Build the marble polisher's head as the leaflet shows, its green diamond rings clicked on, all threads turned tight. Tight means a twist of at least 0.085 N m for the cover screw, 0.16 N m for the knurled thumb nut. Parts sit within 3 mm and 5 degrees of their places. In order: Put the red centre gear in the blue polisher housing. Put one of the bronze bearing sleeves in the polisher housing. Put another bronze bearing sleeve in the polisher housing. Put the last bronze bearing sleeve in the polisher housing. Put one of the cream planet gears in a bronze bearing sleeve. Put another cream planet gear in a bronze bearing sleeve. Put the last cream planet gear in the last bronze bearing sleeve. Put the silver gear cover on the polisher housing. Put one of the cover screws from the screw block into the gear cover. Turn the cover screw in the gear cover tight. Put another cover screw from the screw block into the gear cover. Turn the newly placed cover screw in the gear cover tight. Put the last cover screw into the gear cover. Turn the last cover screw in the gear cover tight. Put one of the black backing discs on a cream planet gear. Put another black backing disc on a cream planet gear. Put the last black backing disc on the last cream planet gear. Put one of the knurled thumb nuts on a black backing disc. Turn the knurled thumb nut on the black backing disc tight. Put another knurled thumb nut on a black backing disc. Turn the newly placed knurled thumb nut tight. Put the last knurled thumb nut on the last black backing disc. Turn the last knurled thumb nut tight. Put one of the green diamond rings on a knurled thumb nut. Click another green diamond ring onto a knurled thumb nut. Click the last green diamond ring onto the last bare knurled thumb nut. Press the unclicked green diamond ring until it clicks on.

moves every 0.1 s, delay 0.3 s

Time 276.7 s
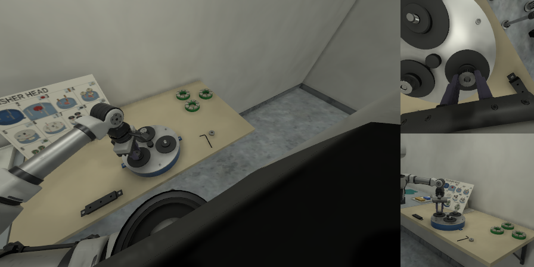C552 R430627322500600499499499400030e401565236

R500500500501556500500
R500500500501556500500
R500500500501555500500
R500500500501551500500
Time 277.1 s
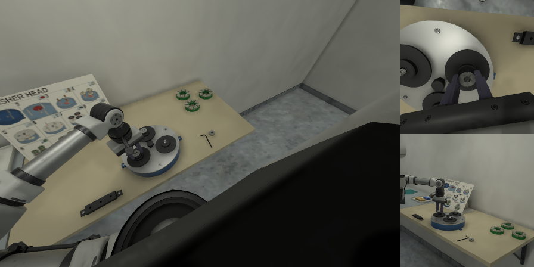C552 R430627321500600500427500431030e401568235

R500500500500533500500
R500500500500513500500
hold
hold
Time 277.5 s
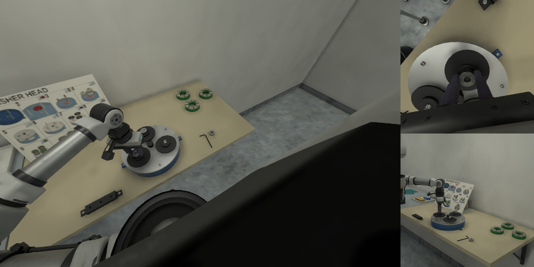C552 R430627321500600500400500504030e401569235

R500500500500500500510
hold
hold
hold
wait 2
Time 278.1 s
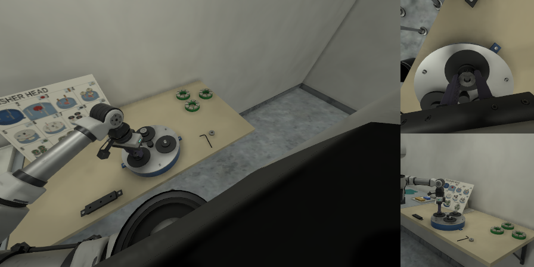C552 R430627321500600500401500515030e401569235

R500500500500496500500
R500499500500477500500e500502501
R500499500500456500500
R500499500500446500500
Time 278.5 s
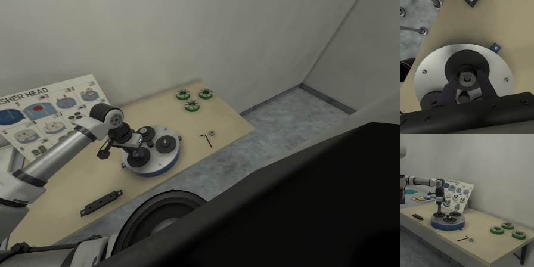C552 R430627321500600500401500515040e401569235

R500499500500444500500
R500500500500444500500
R500500500500444499500
R500500500500444499500
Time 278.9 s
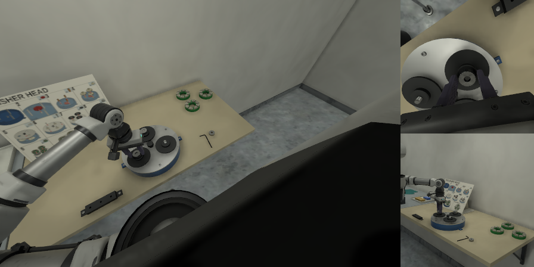C552 R430627321500600500407500463040e401569235

R500500500500444500500
R501500500500444500500
R501500500500444500500
R500500500500444500500e500497499
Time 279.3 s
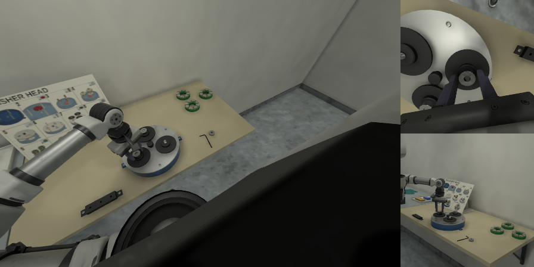C552 R430627321500600500464500407040e401566235

R500500500500444500500
R500500500500444500500
R500500500500444500500
R500500500500444500500
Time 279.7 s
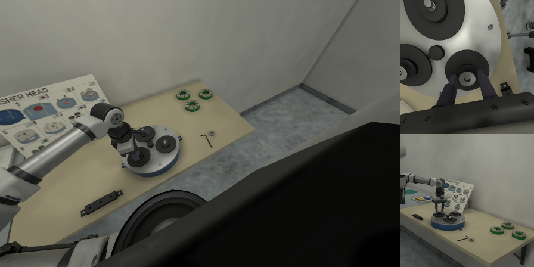C552 R430627321500600499544500410040e401564236

R500500500500444500500
R500500500500444500500
R500500500500444500500
R500500500500444500500
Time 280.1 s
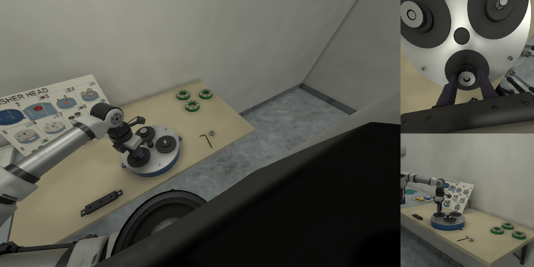C552 R430627321500600499596500471040e401561236

R500500500500444500500
R500500500500444500500e501494499
R500500500500444500500
R500500500500444500500
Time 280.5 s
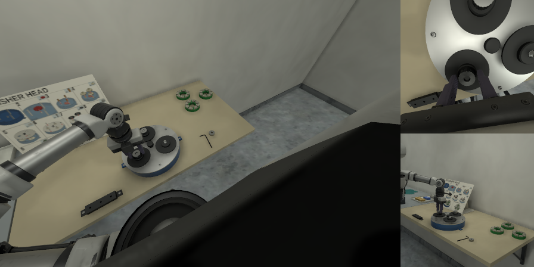C552 R430627321500600499586500551040e402557236

R500500500500448500460
R500500500500467500500
hold
R500500500
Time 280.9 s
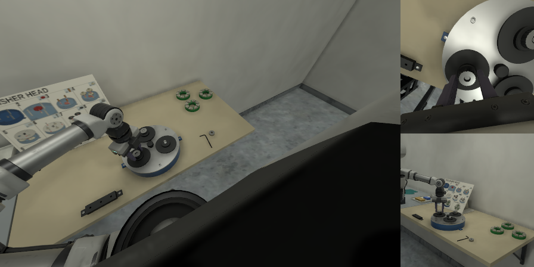C552 R430627322500600500521500598040e403553236

R500500500500500500500
hold
R500500500500504500500
R500500500500523500500
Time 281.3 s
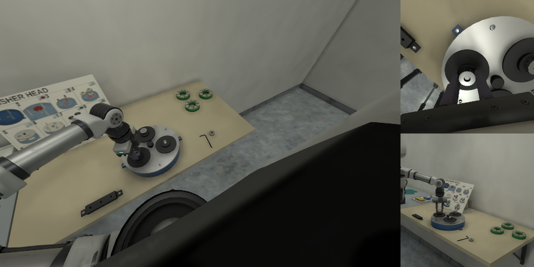C552 R430627322500600500492500600031e403552236

R500500500500544500500
R500500500500554500500
R500500500501556500500e498513499
R500500500501557500500
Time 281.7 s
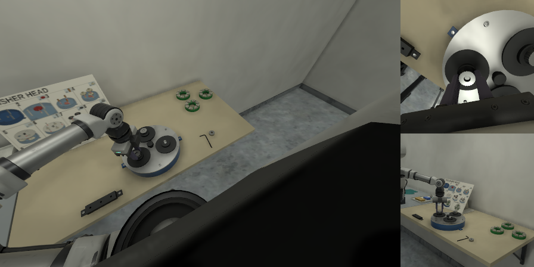C552 R430627322500600500514500599031e403552236

R500500500500557500500
R500500500500556500500
R500500500501556500500
R500500500500557500500
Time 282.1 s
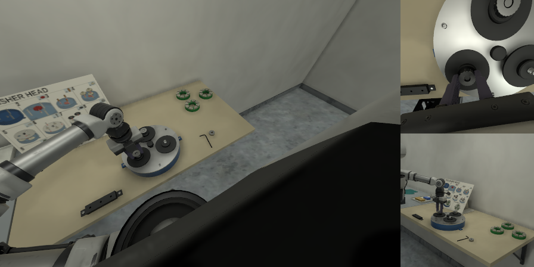C552 R430627321500600499583500556031e402557236

R500500500500557500500e498511499
R500500500500556500500
R500500500500556500500
R501500500500557500500
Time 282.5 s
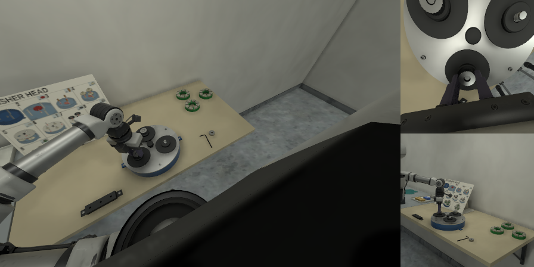C552 R430627321500600499597500477031e402560236

R501500500500557500500
R501500500500556500500
R501500500500556500500
R501500500500557500500e499509499
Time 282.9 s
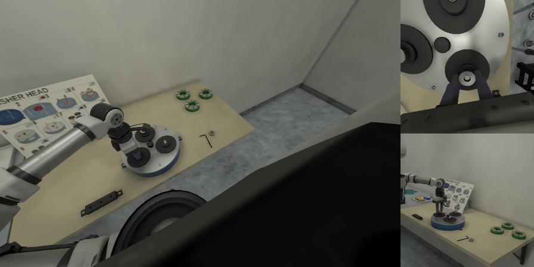C552 R430627321500600499549500413031e401563236

R501500500500557500500
R501500500500556500500
R501500500500556500500
R501500500500557500500
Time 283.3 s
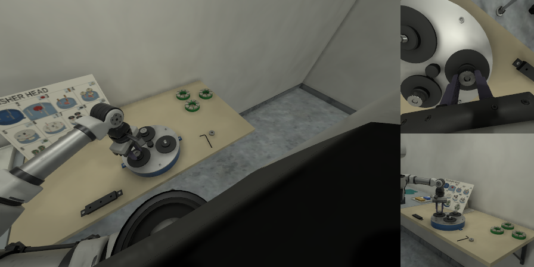C552 R430627322500600500469500405031e401566236

R501500500500557500500
R501500500500557500500
R501500500500553500500
R500500500501533500500e500505498
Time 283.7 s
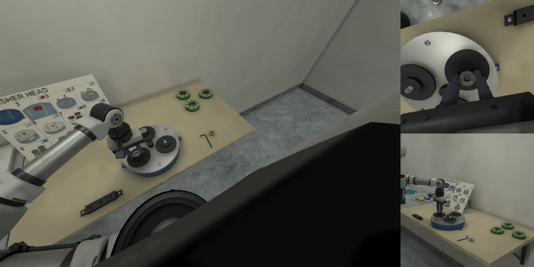C552 R430627322500600500409500459031e401568236

R500500500501512500500
R500500500500502500500
hold
R500499500500500500510
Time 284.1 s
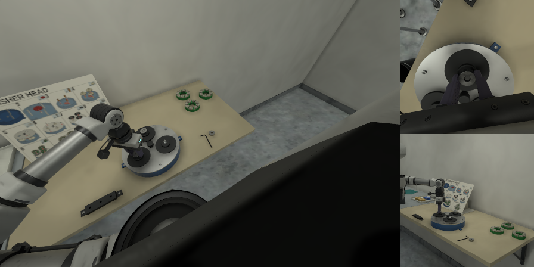C552 R430627322500600500402500518031e400570235

hold
hold
hold
R500501500500496500500
R500501500500477500500
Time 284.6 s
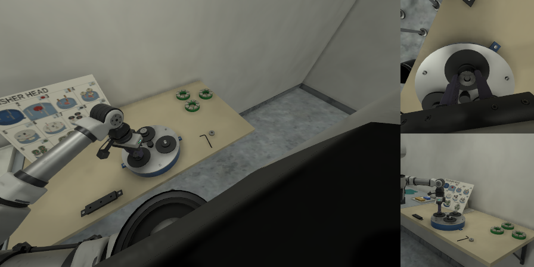C552 R430627322500600500402500518038e401570235

R500500500500456500500
R500499499500446500500
R500500500500444500500
R500500500500444499500e500499499
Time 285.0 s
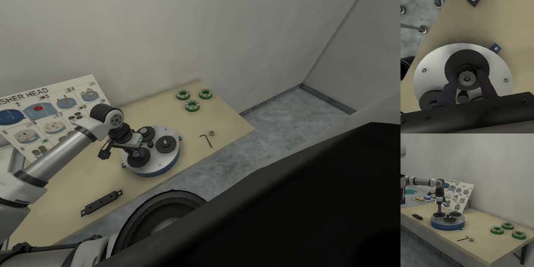C552 R430628322500600500400500505041e401570235

R500500500500444499500
R500500500500444500500
R500500500500443500500
R501500500500443500500
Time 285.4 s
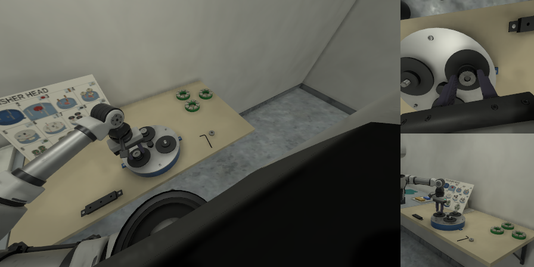C552 R430627322500600500427500431041e401568235

R500500500500444500500
R500500500500444500500
R500500500500444499500
R500500500500444499500e500498498
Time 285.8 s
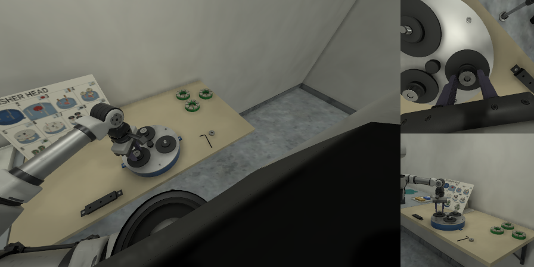C552 R430627322499600500502500400041e401565236

R500500500500444500500
R500500500500443500500
R500500500500443500500
R500500500500444500500
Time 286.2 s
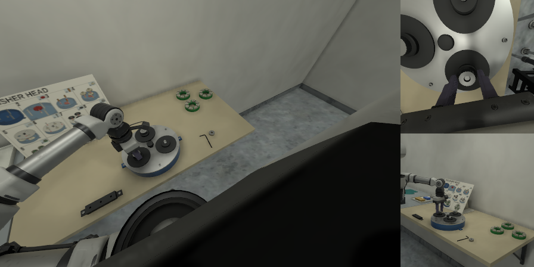C552 R430627322500600499575499434041e401563236

R500500500500444500500
R500500500500444500500
R500500500500444500500
R500500500500444500500e501494500
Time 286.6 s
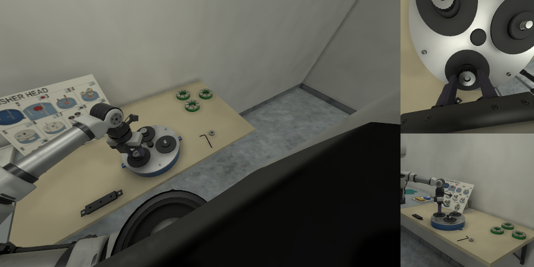C552 R430627322500600499599500511041e402560236

R500500500500443500500
R500500499500443500500
R500500499500447500500
R500500500500467500500
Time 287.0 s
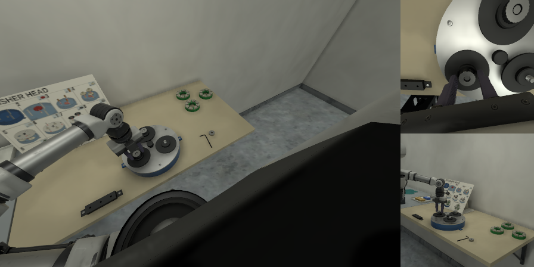C552 R430627322500600500560500580041e402556236

R500500501500488500500
hold
R500500500500500500460
hold
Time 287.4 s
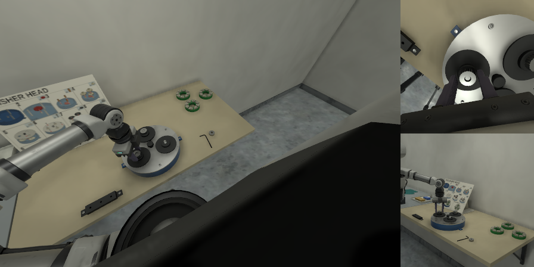C552 R430627321500600500494500600041e403553236

hold
hold
hold
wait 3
R500500500500504500500
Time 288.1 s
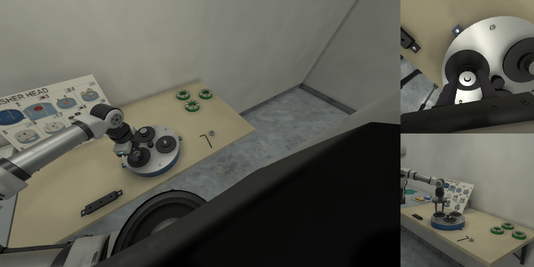C552 R430627321500600500492500600041e403553236

R500500500500523500500
R500500500500544500500
R500500500500554500500
R500500500500556500500e497513498
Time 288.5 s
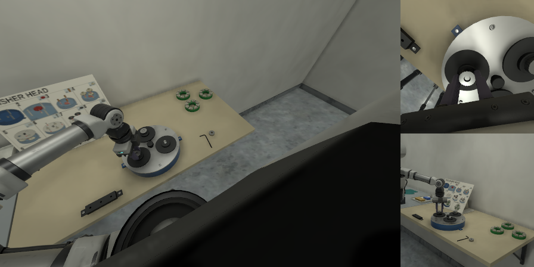C552 R430627322500600500494500600030e403553236

R500500500500556500500
R500500500500557500500
R500500500500557500500
R500500500500556500500
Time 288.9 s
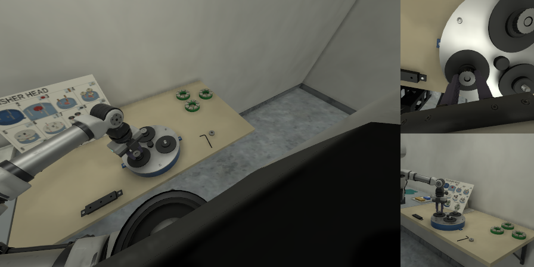C552 R430627321500600500561500579030e402557236

R500500500500556500500
R500500500500557500500
R500500500500557500500e499509500
R500500500500556500500
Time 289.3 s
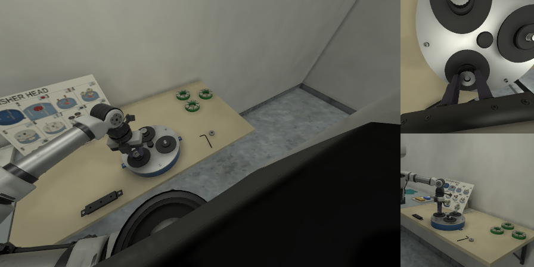C552 R430628321500600499600500508030e401560236

R500500500500556500500
R501500500501557500500
R501500500501557500500
R501500500500557500500
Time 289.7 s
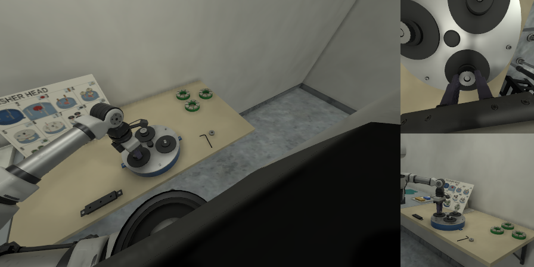C552 R430627321500600499573499432030e401563236

R500500500501556500500
R500500500501556500500e500509500
R501500500500557500500
R501500500500557500500
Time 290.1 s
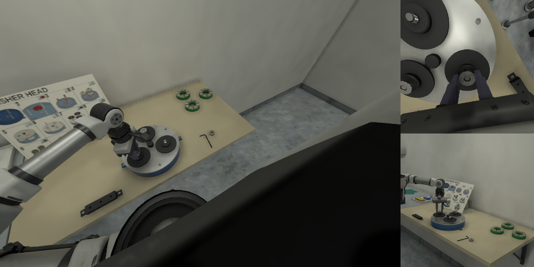C552 R430627321500600499499499400030e401565236

R501500500501556500500
R500500500501556500500
R500500500500557500500
R500500500500553500500
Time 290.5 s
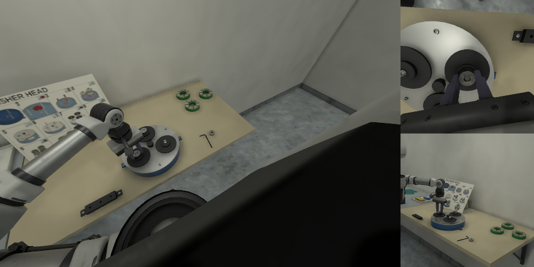C552 R430627322500600500425500433030e401568236

R501500500500533500500
R500499500500513500500
hold
hold
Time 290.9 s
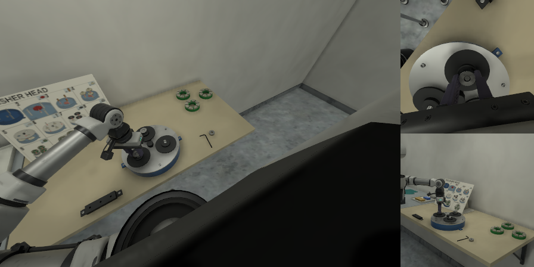C552 R430627322500600500400500508030e401570235

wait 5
R500498500500500500510
hold
hold
hold
hold
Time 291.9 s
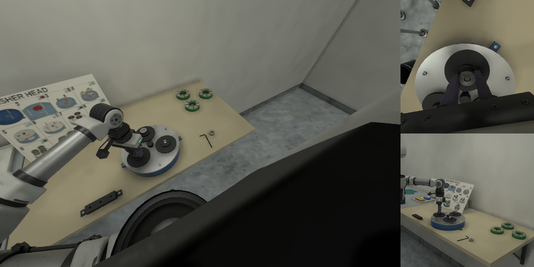C552 R430627321500600500402500519030e401570235

R500501500
R500501500500488500500
R500500500500468500500e500500500
R500500499500453500500
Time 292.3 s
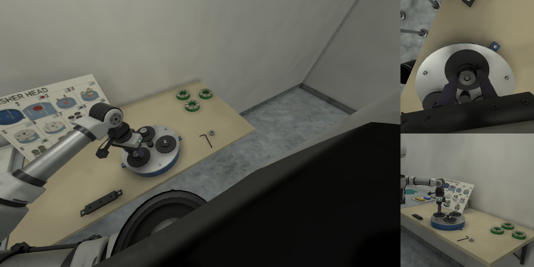C552 R430627322500600500402500519040e401569235

R500500500500449500500
R500500500500448500500
R500500500500448500500
R500500500500448500500e500497501
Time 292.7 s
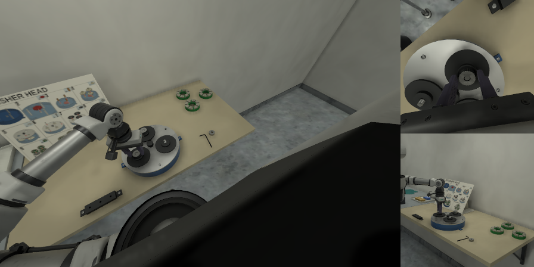C552 R430627321500600500405500470040e401569235

R500500500500448499500
R501500500500448499500
R500500500500448500500
R500500500500448500500
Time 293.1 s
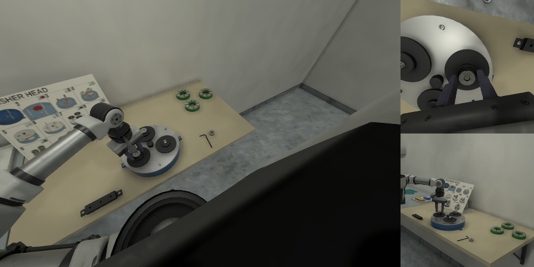C552 R430627322499600500452499413040e401567236

R500500500500448500500
R500500500500448500500
R500500500500448500500
R500500500500448500500e500498499
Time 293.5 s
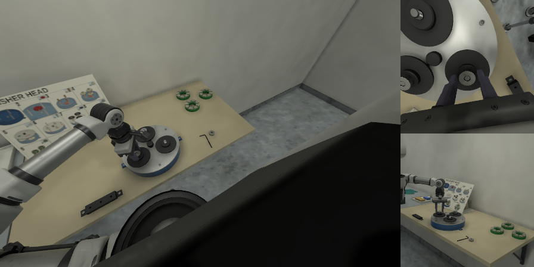C552 R430627321500600500526500403040e401565236

R500500500500448500500
R500500500500447500500
R500500500500447500500
R500500500500448500500
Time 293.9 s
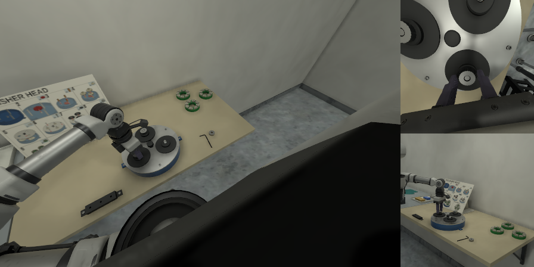C552 R430627322500600499586500448040e401563236

R500500500500448500500
R500500500500448500500
R500500500500448500500
R500500500500448500500
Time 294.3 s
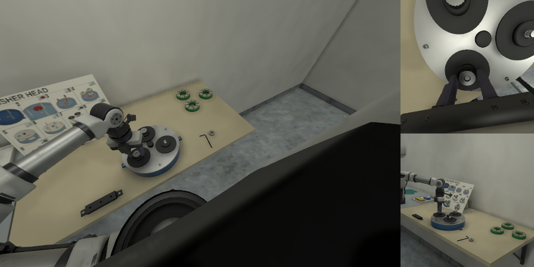C552 R430627321500600499597500523040e402560236

R500500500500448500500
R500500499500448500500e501495498
R501500500500448500500
R500500500500460500500
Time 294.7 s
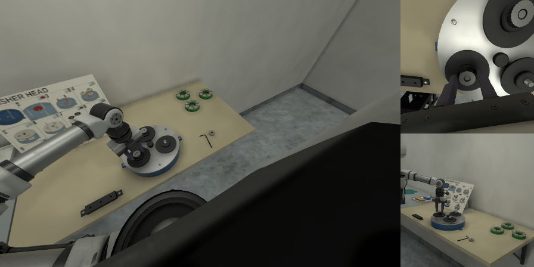C552 R430627322500600500554500584040e402556236

R500500500500480500500
hold
hold
R500500500500500500460
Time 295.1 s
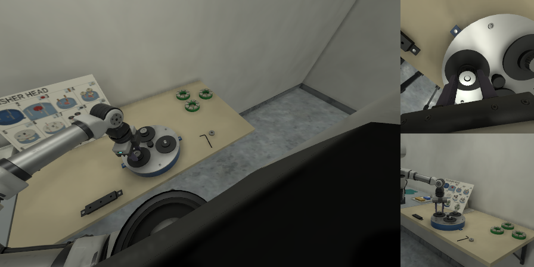C552 R430627321500600500493500600040e403553236

hold
hold
hold
hold
hold
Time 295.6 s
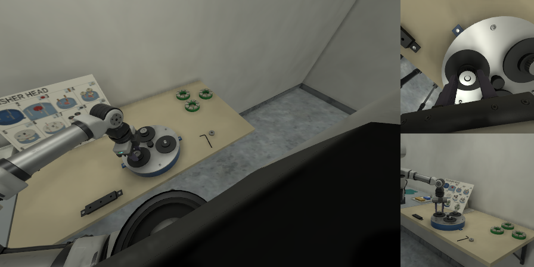C552 R430627321500600500491500600039e403553236

R500500500500513500500
R500500500500535500500
R500500500500550500500
R500500500500555500500
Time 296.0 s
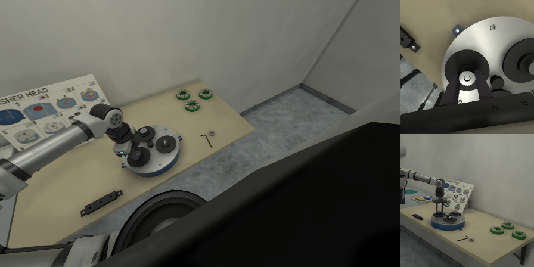C552 R430627322500600500493500600031e403553236

R500500500500556500500
R500500500500557500500
R500500500500557500500
R500500500500557500500e498511500
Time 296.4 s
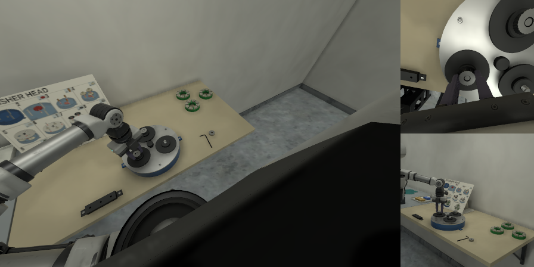C552 R430627322500600500561500579031e402556236

R500500500501556500500
R500500500501556500500
R500500500500557500500
R500500500500557500500
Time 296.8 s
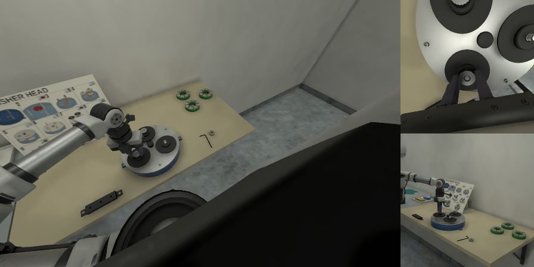C552 R430627321500600499600500508031e402560236

R500500500500556500500
R500500500500556500500
R500500500501557500500e499510498
R500500500501557500500
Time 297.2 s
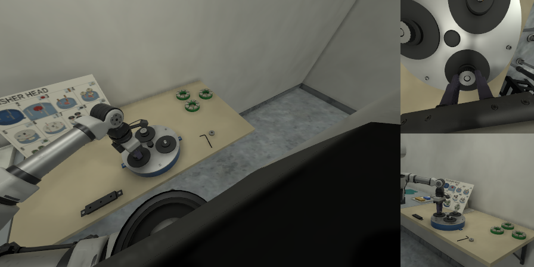C552 R430628321500600499573500432031e401563236

R500500500500557501500
R500500500501557501500
R501500500500557500500
R500500500500558500500e500508501
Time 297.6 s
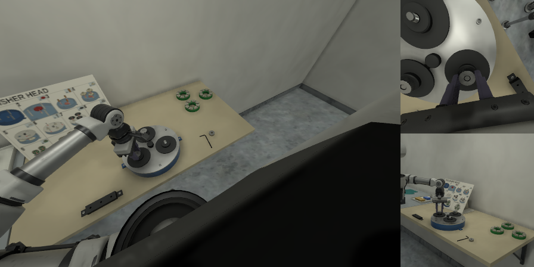C552 R430628321500600500500500400031e401566235

R500500500500559500500
R500500500500558500500
R500500500500559500500
R500500500500558501500
